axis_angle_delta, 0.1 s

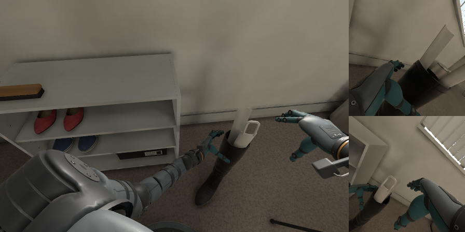R 518 -52 634, 24 25 -94, 68 65 35, 96, tips 15 -12 123, 21 106 124, 4 106 125, -13 107 122, -28 104 102. L 546 94 390, 57 -76 -31, -80 -60 0, 96, tips 15 26 115, 21 -119 115, 4 -122 115, -12 -120 113, -29 -116 93. Camera 115 47 1032, 51 40 -76, 62 -79 0

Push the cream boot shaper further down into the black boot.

right position: 0.3 4.4 -1.8; rotation: 0.28 -0.17 0.94 4.8; thumb: 0.0 0.0 0.0
left position: 1.5 -2.0 0.0; rotation: 0.79 0.40 0.47 0.2; thumb: 0.0 0.0 0.1; index: 0.0 0.1 0.2; middle: 0.0 0.3 0.3; ring: 0.0 0.1 0.0; little: 0.0 0.1 0.1
